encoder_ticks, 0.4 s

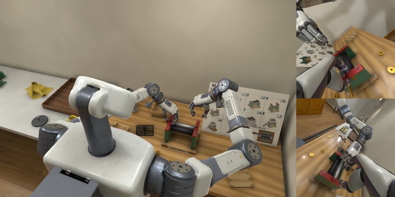R joints 65 36 -47 73 96 -90 -62, 605 -189 959, 3 3 -100, -3 100 3, 34, tips 15 22 125, 23 72 126, 6 71 125, -10 41 66, -21 39 59. L joints 59 10 -54 65 79 -74 -50, 599 -39 860, 0 -4 -100, 0 100 -4, 15, tips 14 -31 124, 23 -61 125, 6 -61 125, -10 -43 56, -22 -42 51. Torso joints 670. Base. Camera -289 -301 1780, 71 31 -63, 38 -92 -3
2784,2454,1511,2878,3136,1027,1342,34,15,22,125,23,72,126,6,71,125,-10,41,66,-21,39,59,2717,2166,1434,2793,2945,1207,1477,15,14,-31,124,23,-61,125,6,-61,125,-10,-43,56,-22,-42,51,670,0,0,2048

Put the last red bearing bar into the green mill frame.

2784,2454,1511,2878,3136,1027,1342,37,15,22,125,23,72,125,6,73,125,-10,41,65,-21,39,59,2718,2166,1434,2794,2944,1205,1479,0,14,-36,123,23,-59,124,6,-58,124,-10,-43,56,-22,-42,51,670,0,0,2048
